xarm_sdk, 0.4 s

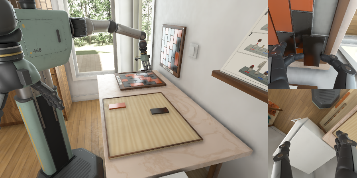R 469 -289 290, 0 0 -100, 0 100 0, 126, tips 0 -75 145, 23 74 147, 0 74 147, -23 74 147. L 249 833 57, 13 7 -99, -70 71 -4, 42, tips 0 31 130, 23 -78 145, 0 -29 131, -23 -78 145. Base. Camera 860 -426 520, -46 77 -44, 86 51 0
right.set_servo_cartesian([468.9, -289.0, 290.4, -180.0, -0.1, 180.0])
right.set_gripper_position(850)
right.move_thumb(0.0, -75.3, 145.1)
right.move_index(23.0, 73.6, 146.7)
right.move_middle(0.0, 73.6, 146.7)
right.move_ring(-23.0, 73.6, 146.7)
left.set_servo_cartesian([248.6, 833.0, 57.0, -177.7, 8.1, -135.0])
left.set_gripper_position(284)
left.move_thumb(0.0, 30.6, 129.6)
left.move_index(23.0, -78.0, 144.7)
left.move_middle(0.0, -29.2, 131.2)
left.move_ring(-23.0, -78.3, 144.9)
base.move(0.0, 0.0, 0.0)

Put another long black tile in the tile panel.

right.set_servo_cartesian([468.9, -289.4, 290.3, -180.0, -0.1, 180.0])
left.set_servo_cartesian([247.3, 839.8, 56.7, -177.9, 8.2, -134.9])
left.set_gripper_position(186)
left.move_thumb(0.0, 19.5, 125.3)
left.move_index(23.0, -77.8, 144.8)
left.move_middle(0.0, -11.4, 124.1)
left.move_ring(-23.0, -78.7, 144.3)
base.move(-0.1, 0.2, 0.0)
